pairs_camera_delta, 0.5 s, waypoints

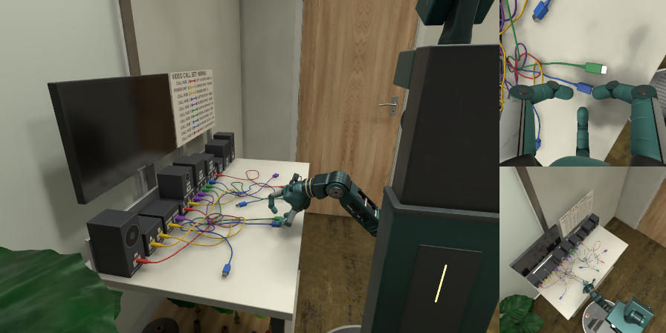R 101 174 953, -44 72 54, 75 62 -21, 33, tips 0 -24 136, 21 12 137, -22 12 136. Base. Camera 535, -1 -94 -35

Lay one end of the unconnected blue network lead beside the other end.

position x=-14 y=+24 z=+19 rotation rx=-0.2 ry=+2.0 rz=+0.0 grip=-1 thumb thumb_x=+0 thumb_y=+1 thumb_z=+0 index index_x=+0 index_y=-1 index_z=+0 middle middle_x=+0 middle_y=+0 middle_z=+0
